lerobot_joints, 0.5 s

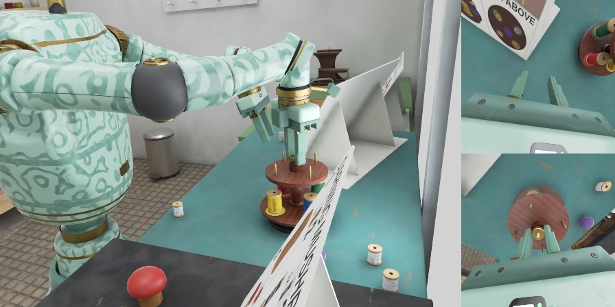R joints 93 17 -85 67 120 -111 -124, 585 -99 155, 0 1 -100, 51 -86 -1, 24. L joints 70 33 -66 108 91 -113 -92, 521 120 131, 32 -9 -94, -26 -97 0, 40. Torso joints 307. Base. Camera 555 -850 472, -13 92 -37, 99 11 -9
{"right_j1.pos": 93.0, "right_j2.pos": 16.8, "right_j3.pos": -84.9, "right_j4.pos": 67.4, "right_j5.pos": 120.0, "right_j6.pos": -110.6, "right_j7.pos": -124.1, "right_grip.pos": 22, "left_j1.pos": 70.4, "left_j2.pos": 32.9, "left_j3.pos": -65.9, "left_j4.pos": 108.2, "left_j5.pos": 91.4, "left_j6.pos": -112.5, "left_j7.pos": -92.4, "left_grip.pos": 36, "t1.pos": 307.1, "forward.pos": 0.0, "left.pos": 0.0, "turn_left.pos": 0.0}

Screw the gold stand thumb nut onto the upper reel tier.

{"right_j1.pos": 99.3, "right_j2.pos": 16.5, "right_j3.pos": -96.3, "right_j4.pos": 67.4, "right_j5.pos": 125.3, "right_j6.pos": -102.1, "right_j7.pos": -60.7, "right_grip.pos": 18, "left_j1.pos": 70.5, "left_j2.pos": 32.9, "left_j3.pos": -65.8, "left_j4.pos": 108.3, "left_j5.pos": 91.5, "left_j6.pos": -112.7, "left_j7.pos": -92.3, "left_grip.pos": 36, "t1.pos": 306.4, "forward.pos": 0.1, "left.pos": 0.0, "turn_left.pos": 0.0}
